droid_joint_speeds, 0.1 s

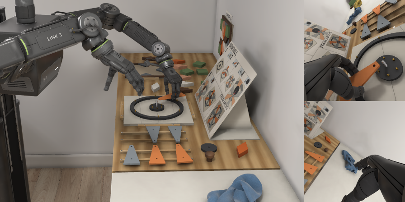R joints 149 71 -126 125 87 -74 52, 451 -277 321, 0 0 -100, 100 0 0, 81, tips 13 -10 103, 18 89 104, 3 90 105, -11 90 102, -24 88 86. L joints 94 67 -116 93 114 -34 -38, 530 314 58, 1 0 -100, -68 73 -1, 31, tips 13 -17 104, 20 -59 105, 5 -62 105, -8 -36 47, -18 -35 43. Torso joints 693. Base. Camera 693 -1381 787, -13 90 -41, 99 15 1

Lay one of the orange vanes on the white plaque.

[0.00, 0.00, 0.00, 0.00, 0.00, 0.00, 0.01, 0.00, 0.000, 0.000, 0.000, 0.000, 0.000, 0.000, 0.000, 0.000, 0.000, 0.000, 0.000, 0.000, 0.000, 0.000, 0.000, -0.03, 0.01, 0.01, 0.00, 0.00, 0.02, -0.02, 0.81, 0.000, 0.000, 0.000, 0.000, 0.000, 0.000, 0.000, 0.000, 0.000, 0.000, 0.000, 0.000, 0.000, 0.000, 0.000, 0.000, 0.000, 0.000, 0.00]
